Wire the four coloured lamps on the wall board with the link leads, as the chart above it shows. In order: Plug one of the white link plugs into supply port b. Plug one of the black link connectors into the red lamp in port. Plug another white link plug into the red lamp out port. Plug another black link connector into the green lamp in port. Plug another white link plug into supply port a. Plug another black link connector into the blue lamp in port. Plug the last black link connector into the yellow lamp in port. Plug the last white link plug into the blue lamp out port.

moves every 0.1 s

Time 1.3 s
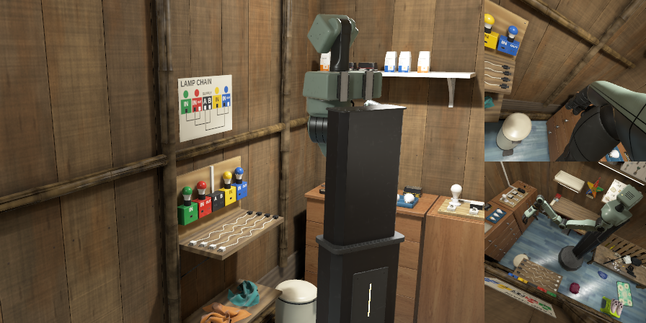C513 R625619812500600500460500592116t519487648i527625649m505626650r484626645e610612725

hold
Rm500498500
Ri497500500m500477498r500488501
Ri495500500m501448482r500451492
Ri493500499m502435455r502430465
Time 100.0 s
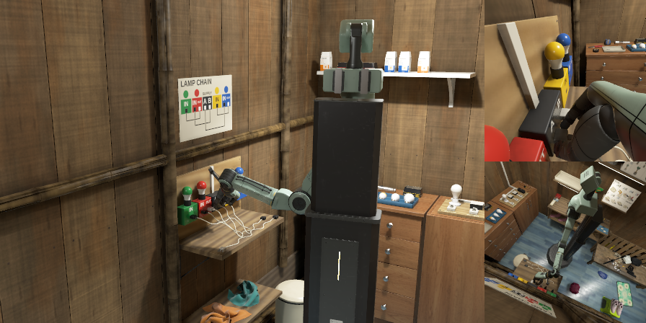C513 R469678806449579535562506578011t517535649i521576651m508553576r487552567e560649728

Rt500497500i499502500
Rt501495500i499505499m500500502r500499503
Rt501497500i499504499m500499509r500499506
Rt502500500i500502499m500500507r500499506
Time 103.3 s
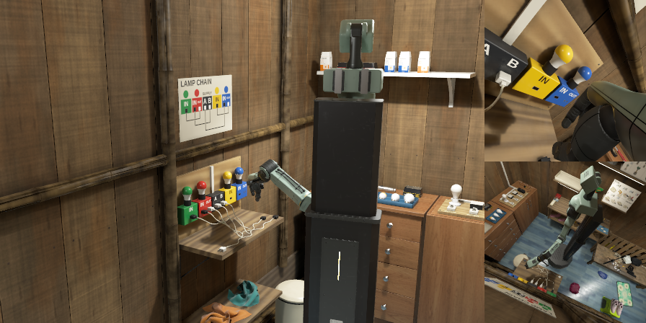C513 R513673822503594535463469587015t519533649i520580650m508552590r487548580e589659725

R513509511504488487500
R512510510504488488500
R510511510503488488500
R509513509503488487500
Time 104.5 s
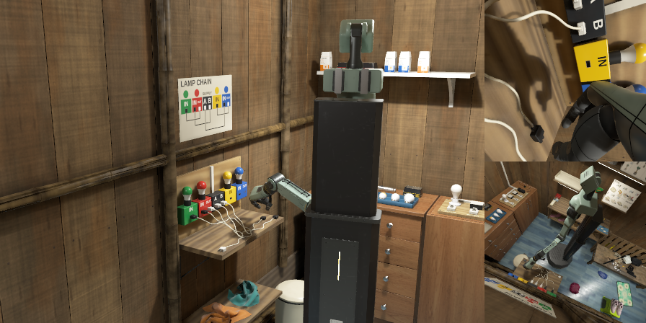C513 R523693835527576559411496545015t519533649i520580650m508552590r487548580e592659726

R501508503501495495500
R500504501501497498500
hold
R501500500
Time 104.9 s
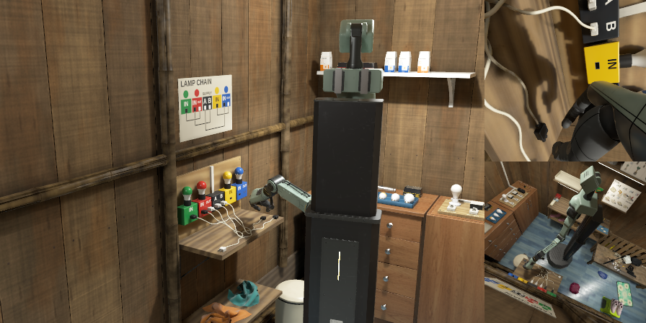C513 R523695836527574561409500540015t519533649i520580650m508552590r487548580e592659726

hold
R500500500
hold
R499504499
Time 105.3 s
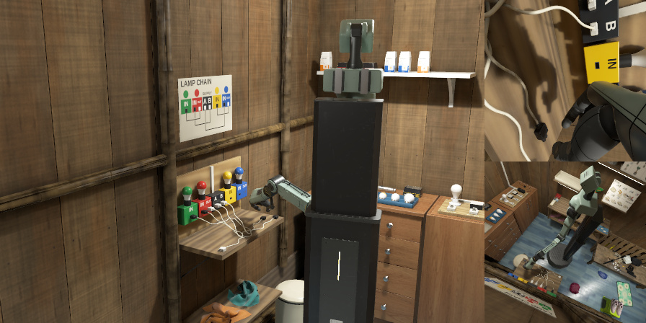C513 R524695836527574561409500541015t519533649i520580650m508552590r487548580e592659726

R499512497
R499519496
R499521497
R499518498
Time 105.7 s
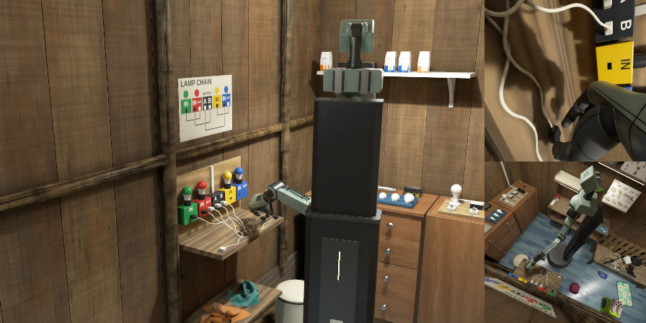C513 R523703834527574561409500541015t519533649i520580650m508552590r487548580e592659725

R499512499
R500506499
hold
hold
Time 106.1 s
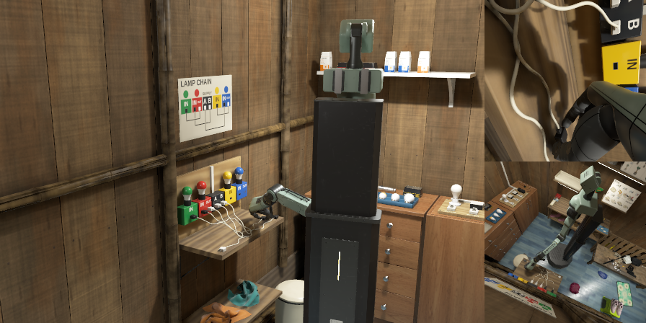C513 R523705834527574561409500541015t519533649i520580650m508552590r487548580e592660725

R500500500i500499500
hold
Rt500503500i500497500
Rt500505500i500496500
Ri500495500
Rt500504500i500495500
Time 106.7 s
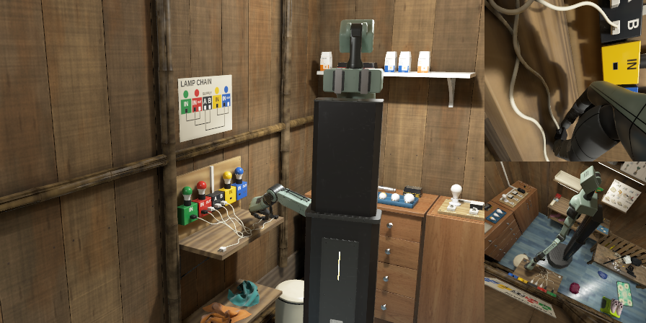C513 R523705834527574561409500541009t519536649i520577651m508552590r487548580e592660725

Rt501500500i500499500
Rt501506498i501494498m500500498r500500498
Rt501512496i502488496m500499496r500500496
Rt501513496i502488496
Rt500507498i501493498m500500496r500500496
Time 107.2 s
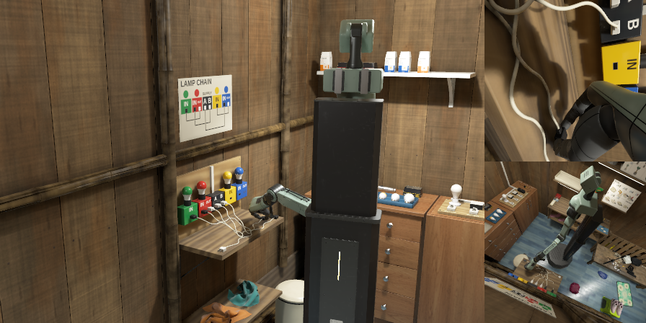C513 R523705834527574561409500541007t520538648i521576650m508551586r487549576e592660725

Rt501505499i501495499m500500496r500500497
Rm500500496r500500497
Rm500500496r500501497
Rt500506499m500500496r500501497
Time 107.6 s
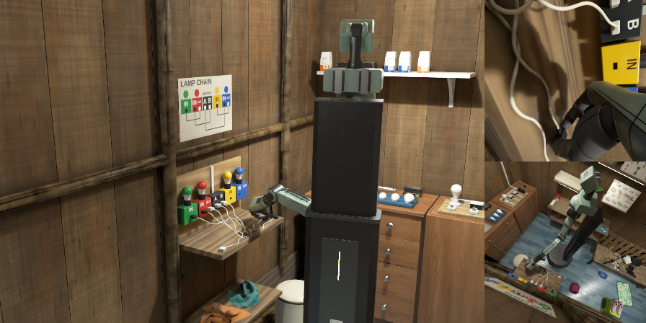C513 R523705834527574561409500541008t520537648i521576650m508552582r487549573e593660725

R500496500
R500487500500499500500m500501497r500501497
R500480500500496500500
R502478500500492500500
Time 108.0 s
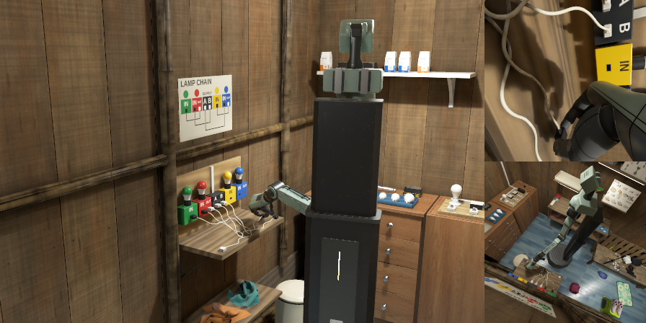C513 R523700834525574562408500538008t519537648i521576650m508553578r487550569e593660725

R503478500500487500500i501493498m500501499r500501499
R502478500500483500500t501508498i501492498m500501499
R502478501500482500500t501509497i501490497
R503477501500482500500t501511497i501489497r500501499
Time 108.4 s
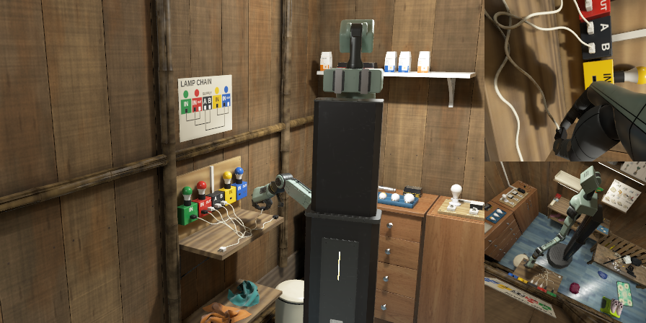C513 R523691834510574566401500515008t519538648i521576650m508554577r487551568e595660725

R502477502500482500500t502512496i502488496m500500499
R501479502500481500500t502514496i502486496
R501481503499481500500
R500481504499482500500
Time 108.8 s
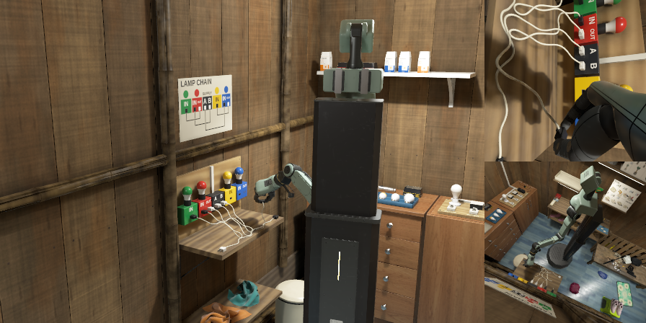C513 R523682834491574567401500487008t520538648i521575650m508554576r487552567e595659730

R498482505499482500500
R496484506499482500500
R494486507499481500500
R493488509499481500500
